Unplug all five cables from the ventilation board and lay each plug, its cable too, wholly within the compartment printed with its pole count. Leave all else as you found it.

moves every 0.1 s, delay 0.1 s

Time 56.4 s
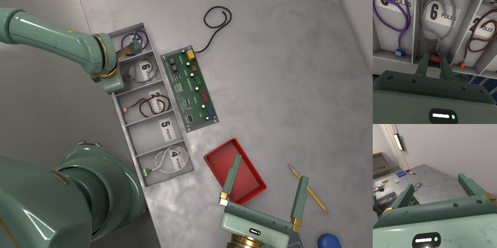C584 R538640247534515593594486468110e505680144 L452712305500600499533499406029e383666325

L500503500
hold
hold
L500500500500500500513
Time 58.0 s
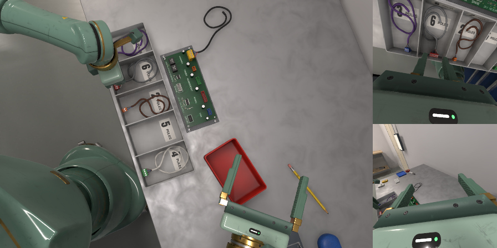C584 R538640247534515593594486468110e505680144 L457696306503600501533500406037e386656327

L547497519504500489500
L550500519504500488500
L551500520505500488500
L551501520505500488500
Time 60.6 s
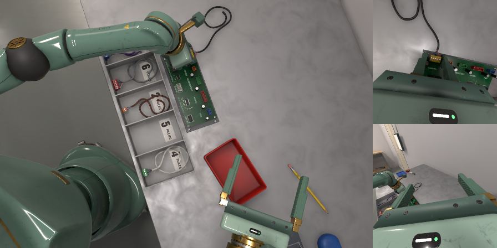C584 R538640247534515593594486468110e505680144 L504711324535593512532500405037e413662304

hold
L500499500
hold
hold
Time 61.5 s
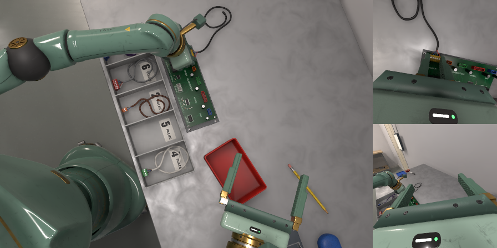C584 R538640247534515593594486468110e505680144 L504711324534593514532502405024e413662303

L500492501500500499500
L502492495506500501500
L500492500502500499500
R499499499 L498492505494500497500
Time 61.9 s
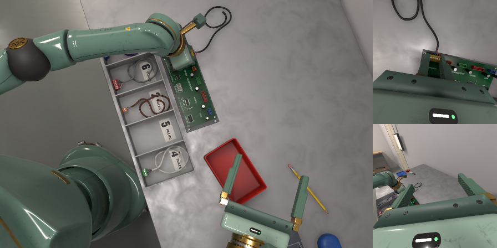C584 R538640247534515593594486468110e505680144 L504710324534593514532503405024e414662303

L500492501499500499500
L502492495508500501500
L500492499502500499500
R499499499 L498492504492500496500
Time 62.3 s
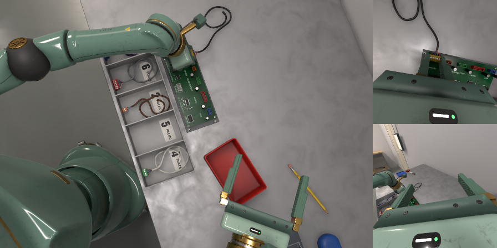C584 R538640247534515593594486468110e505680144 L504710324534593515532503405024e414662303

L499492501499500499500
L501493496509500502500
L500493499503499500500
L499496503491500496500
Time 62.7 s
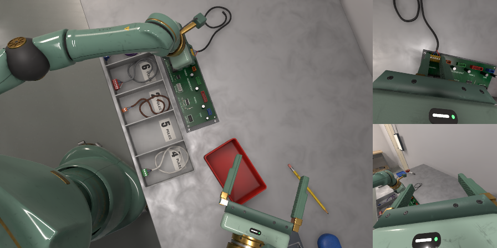C584 R538640247534515593594486468110e505680144 L505708323535593515532503405024e414662303

L498500504494500498500
L500500499503500501500
hold
hold
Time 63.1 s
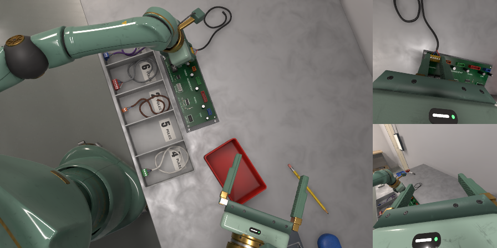C584 R538640247534515593594486468110e505680144 L505708324536593511532499405024e413662304

hold
hold
hold
hold
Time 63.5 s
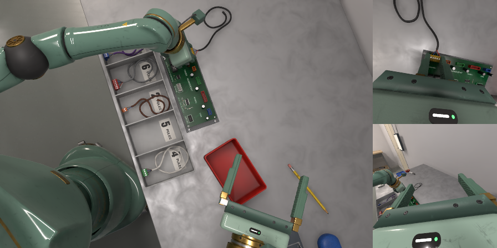C584 R538640247534515593594486468110e505680144 L504708324536593512532499405024e413661304

L499494500
L499488500
L498478499
L498468499
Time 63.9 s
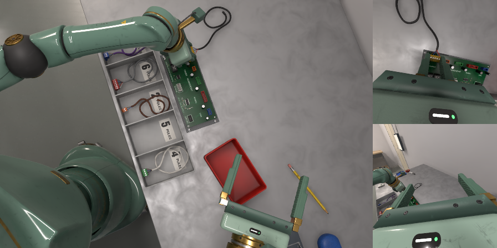C584 R538640247534515593594486468110e505680144 L504704324536593512533499405024e413661305

L498459499
L498454499
L497452499
L497452498
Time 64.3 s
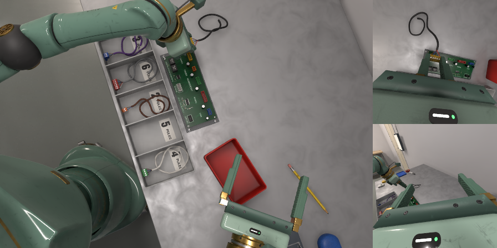C584 R538640247534515593594486468110e505680144 L503686324536592512532500405024e413654307

L494454493
L491457485e497479506
L486468475500501501500
L481479465
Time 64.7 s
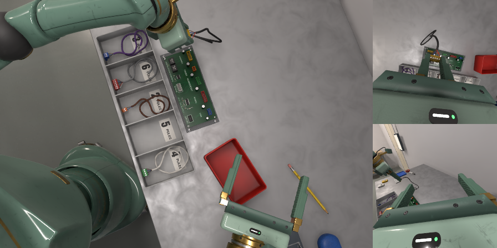C584 R538640247534515593594486468110e504680144 L501669320536592512533500405024e413644309

L479490459499502501500
L478498457
L478501456499501501500
L478501456499501501500
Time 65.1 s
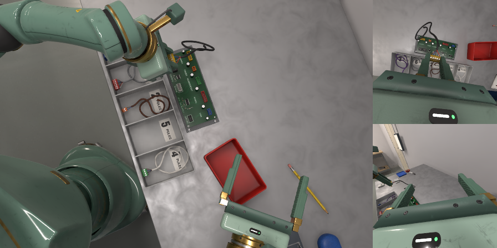C584 R538640247534515593594486468110e504680144 L492663304537592512531500405024e408645314

L478501455499502501500
L478502455
L478501456499501501500
L478501456499502501500
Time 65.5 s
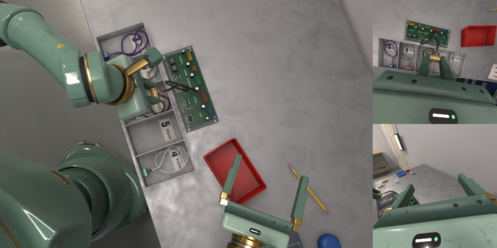C584 R538640247534515593594486468110e504680144 L481664283537592511529500404024e406643316

L478501455
L478501456499501501500
L480501461499501501500
L483501467e509491491
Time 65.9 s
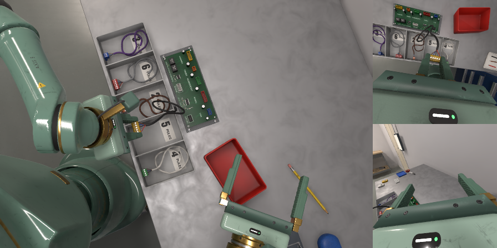C584 R538640247534515593594486468110e504680144 L472664264537592510527500404024e408636314

L488501477500501501500
L493500486
L497500493
hold
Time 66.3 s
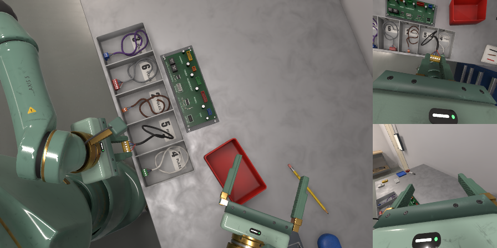C584 R538640247534515593594486468110e505680144 L468665256536593510526500404024e411632311

hold
hold
hold
hold
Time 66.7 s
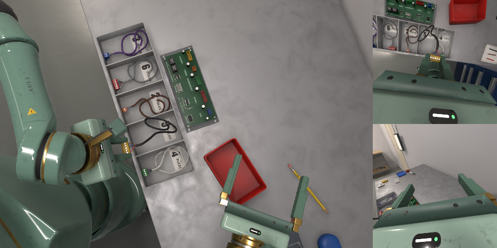C584 R538640247534515593594486468110e505680144 L468665256536593510526500404024e411632311

hold
hold
hold
hold
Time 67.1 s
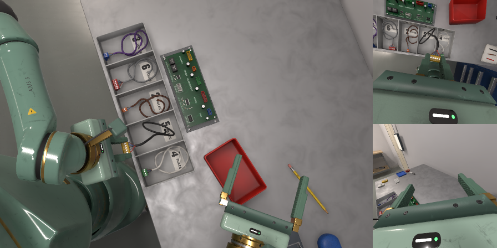C584 R538640247534515593594486468110e505680144 L468665256536593510526500404024e411632311

hold
hold
hold
hold
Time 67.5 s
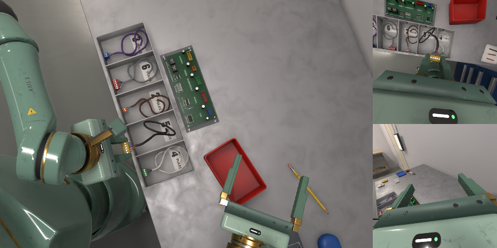C584 R538640247534515593594486468110e505680144 L468665256536593510526500404024e411632311

hold
hold
hold
L499505499
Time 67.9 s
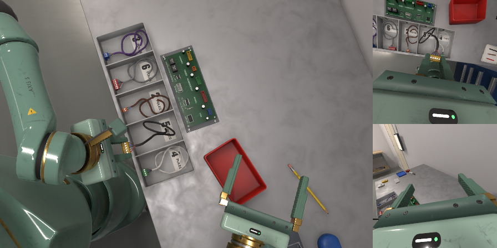C584 R538640247534515593594486468110e505680144 L468665256536593510526500404024e411632311

L499513499
L499524500
L498532501499501500500
L496535501499500502500
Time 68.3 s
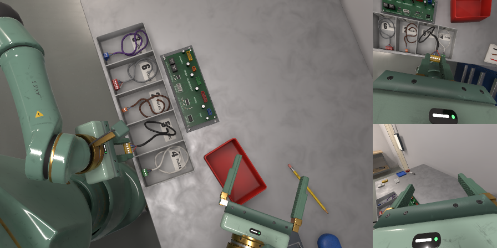C584 R538640247534515593594486468110e505680144 L468673256536593510526500403024e411637311

L493534501499499504500e496527502
L491533501499499505500e495527501
L490532503498499506500
L490530508498499507500
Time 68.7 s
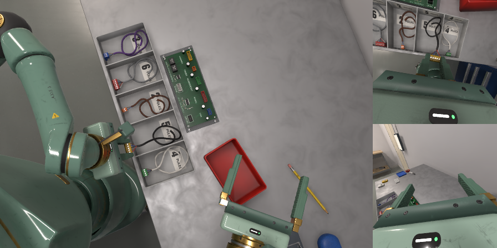C584 R538640247534515593594486468110e505680144 L465688256530595508527500404024e409649312

L490528512498499508500
L491525516497499510500
L495521517496498512500
L504515511496498514500
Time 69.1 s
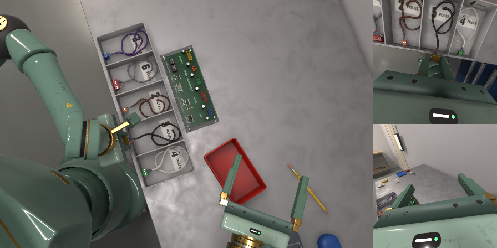C584 R538640247534515593594486468110e504680144 L461700262516599504529500404024e405657314

L512511504495498515500
R500500499 L514510499496498512500
L511513498497499508500
L505516499498499504500
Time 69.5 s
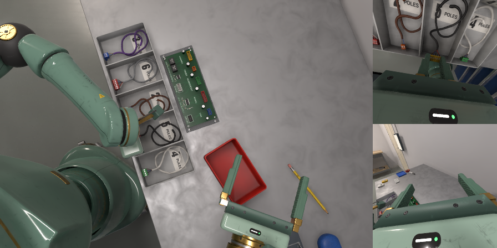C584 R538640247534515593594486468110e504680144 L466705264496600498532500405024e409657310

L501517500
L500515500
L500513500
hold
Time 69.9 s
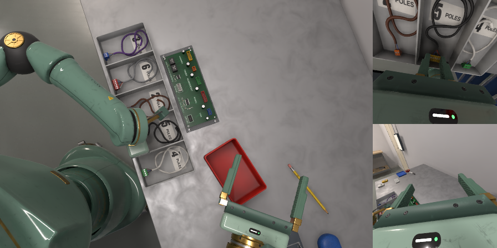C584 R538640247534515593594486468110e504680144 L466712264494600497532499405024e410662307

L500502500
hold
hold
L499500500500500500513
hold
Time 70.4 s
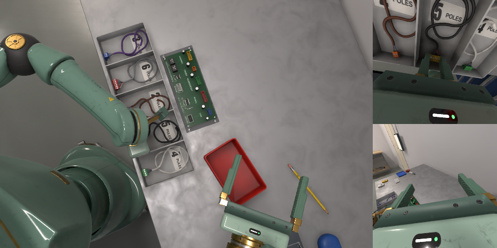C584 R538640247534515593594486468110e504680144 L467714264494600497533499405024e410664307

hold
L500499499
L500498499
L500493500
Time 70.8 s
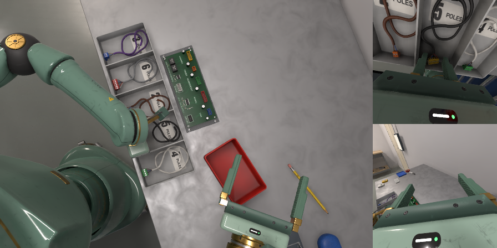C584 R538640247534515593594486468110e504680144 L466714264494600497533499405037e410664307

L500486500e503493501
L500476501e504485503
L500468500500500500540e505477504
L499465501500500500540e504473504
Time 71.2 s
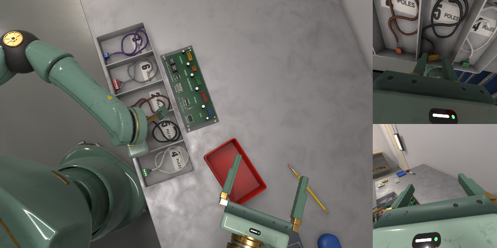C584 R538640247534515593594486468110e505680144 L467708264494600497533499405037e410660308

L498465502501500499540e502474505
L499467505503500493513
L500469506505500487500
L500469507505500484500
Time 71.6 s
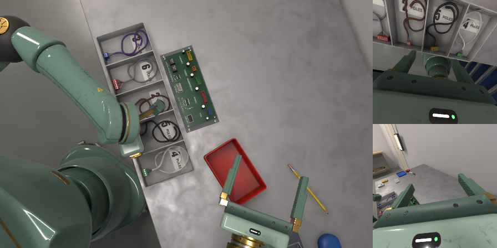C584 R538640247534515593594486468110e504680144 L466693265499600500532500405090e410649311

L499470508506500483500
L499470509506500483500
L499470509506500484500
L499476507505500487500
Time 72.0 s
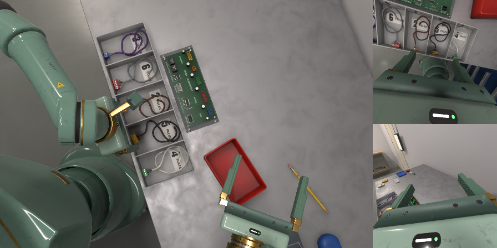C584 R538640247534515593594486468110e505680144 L466679269525597508532499405090e405643317

L499483505503500491500
L499491502502500495500
hold
L500500500
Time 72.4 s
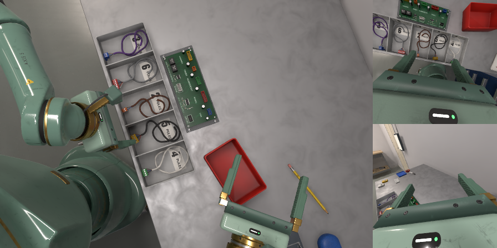C584 R538640247534515593594486468110e505680144 L466671271539591513532500405090e401640320

hold
hold
hold
hold
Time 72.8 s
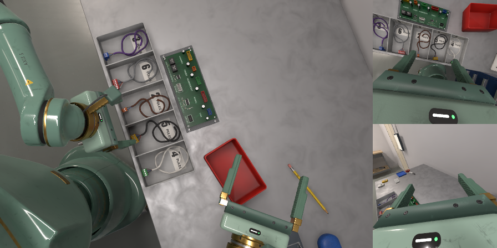C584 R538640247534515593594486468110e505680144 L466671271539591513532500405090e401640320

hold
hold
hold
hold
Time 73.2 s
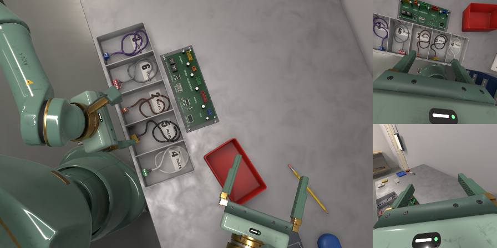C584 R538640247534515593594486468110e505680144 L466671271539591513532500405090e401640320

hold
hold
hold
hold
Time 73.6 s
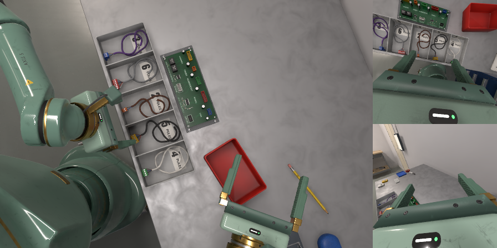C584 R538640247534515593594486468110e505680144 L466671271539591513532500405090e401640320

done
